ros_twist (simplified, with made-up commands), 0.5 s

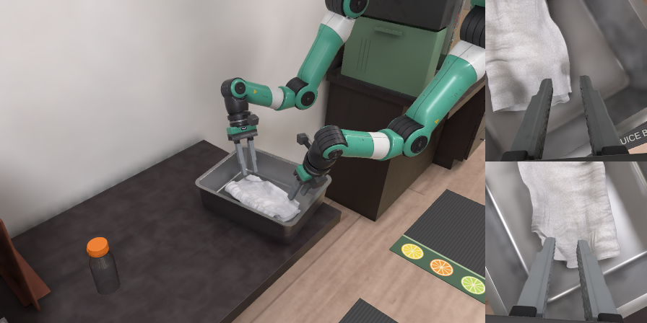R 377 -210 802, 14 42 -90, 95 -31 0, 24. L 358 -36 803, -10 -40 -91, -97 24 0, 30. Base. Camera 1086 515 1524, -57 -60 -56, -73 68 0

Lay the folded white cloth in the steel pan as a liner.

right_twist: {linear: {x: -0.002, y: -0.001, z: -0.001}, angular: {x: -0.01, y: 0.01, z: 0.00}}
right_gripper: {position: 0.024}
left_twist: {linear: {x: 0.001, y: 0.000, z: 0.000}, angular: {x: 0.00, y: 0.00, z: 0.00}}
left_gripper: {position: 0.030}
cmd_vel: {linear: {x: 0.000, y: 0.000}, angular: {z: 0.000}}
